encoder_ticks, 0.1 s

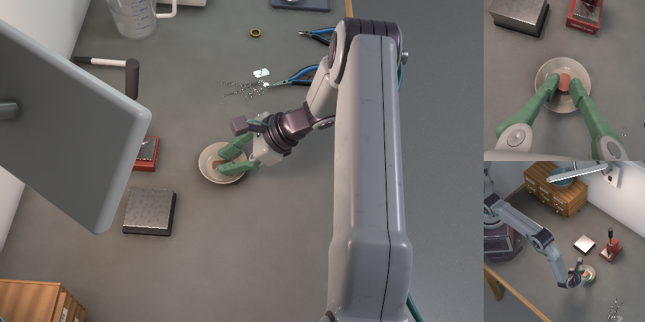R joints 47 74 88 68 46 27, 402 -217 25, 46 49 -74, 72 -70 -2, 18. Camera 74 86 740, 37 -38 -85, -67 -74 5
2581,2890,3049,2821,2574,2354,18

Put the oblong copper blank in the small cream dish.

2581,2890,3049,2820,2574,2354,28
